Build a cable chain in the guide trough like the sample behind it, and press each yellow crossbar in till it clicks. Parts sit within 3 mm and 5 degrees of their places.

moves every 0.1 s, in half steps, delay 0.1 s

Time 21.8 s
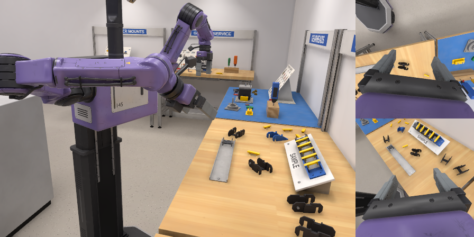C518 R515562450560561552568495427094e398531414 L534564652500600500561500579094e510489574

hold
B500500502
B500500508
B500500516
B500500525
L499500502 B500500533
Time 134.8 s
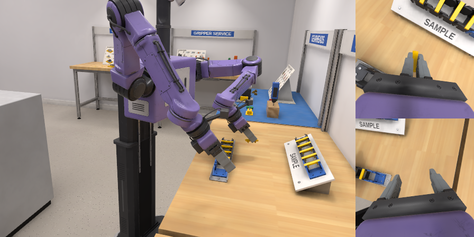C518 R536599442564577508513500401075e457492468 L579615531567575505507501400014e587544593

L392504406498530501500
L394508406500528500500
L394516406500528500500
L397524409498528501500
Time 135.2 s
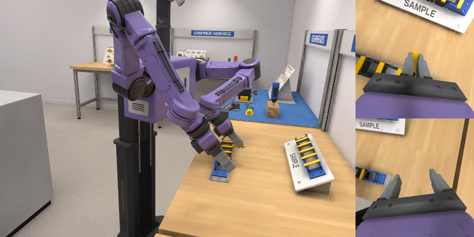C518 R536599442564577508513500401075e457492468 L560616513566574493489501401014e577547571

L411528422499524502500
L430526439499518502500
L458520462498512501500
L479514479
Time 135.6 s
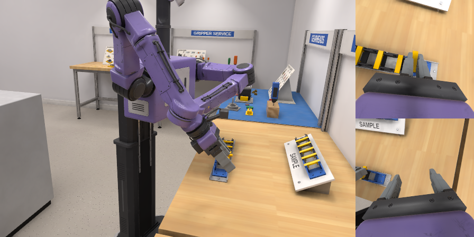C518 R536599442564576509513500401075e457492468 L546620501565575485477500403014e569551561

hold
hold
L500500500
hold
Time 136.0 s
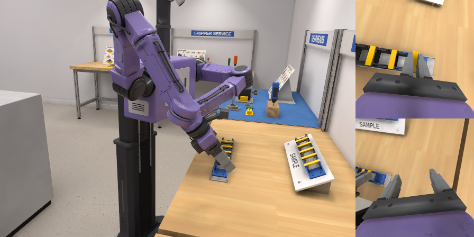C518 R536599442564576509513500401075e457492468 L544622499564574483474500403014e568552560

hold
L501508502
L501516502
L501524502
L501526502
L500526500
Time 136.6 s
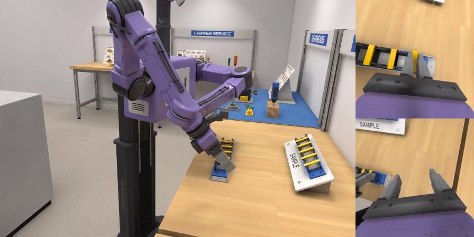C518 R536599442564576509513500401075e457492468 L544624499565574483475500403014e568553560

L500524500
hold
hold
L498502501502500501500
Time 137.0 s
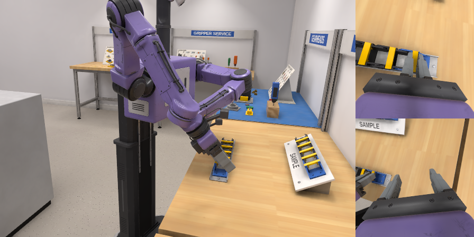C518 R536599442564576509513500401075e457492468 L544628499565574483474500403014e568555559

hold
hold
hold
L501510502
L501516502
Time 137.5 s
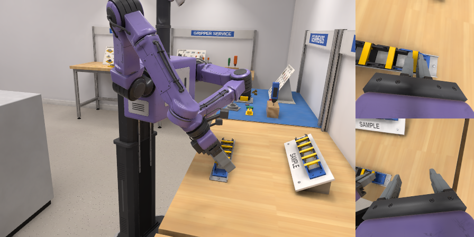C518 R536599442564576509513500401075e457492468 L544628499564575483475500403014e568556559

L501518502
hold
L500510500
L500504500
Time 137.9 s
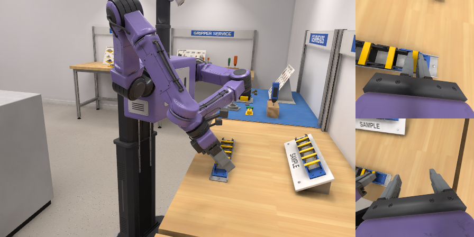C518 R536599443564576508513500401075e457492468 L544628499565574483475500403014e568556559

hold
hold
hold
L500502500500500500522
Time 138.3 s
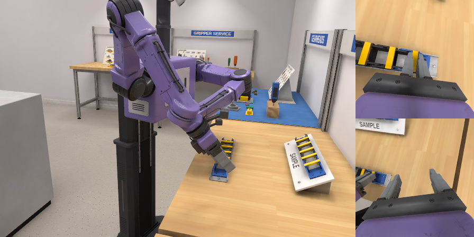C518 R536599442564576509513500401075e457492468 L544628499564575483475500403014e568556559

hold
hold
hold
L499496502
L499480502
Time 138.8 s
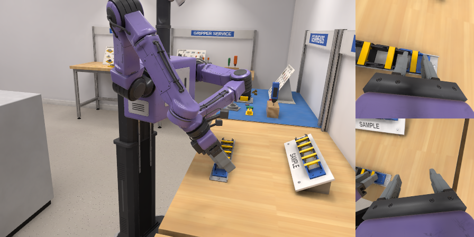C518 R536599442564576509513500401075e457492468 L544628499564575483474500403036e568556559

L501458502
L501426502
L504400505500500500540
L506384513500500500540
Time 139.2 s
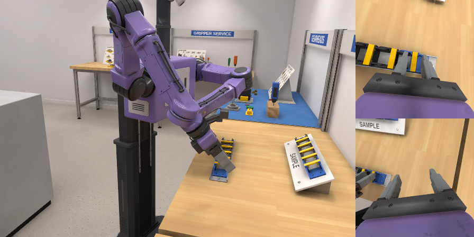C518 R536599442564576509513500401075e457492468 L544621499564575483474500403037e569550560

L511382524500500500540
L522404548500500500518
L533430570
L537460577
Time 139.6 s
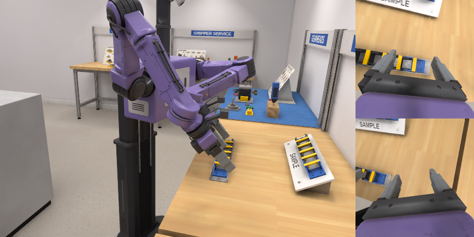C518 R536599442564576509513500401075e457492468 L546603504564575483474500403094e573539568

L535480569
L524494547
L514500527
hold
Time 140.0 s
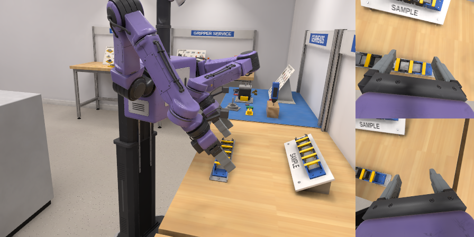C518 R536599442564576509513500401075e457492468 L551599514564575482474499403094e578536576

hold
hold
hold
hold
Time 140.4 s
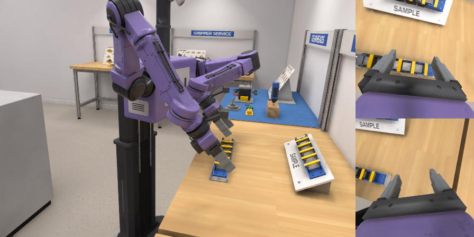C518 R536599442564576509513500401075e457492468 L551599515564575483474500403094e579536576

hold
hold
hold
hold
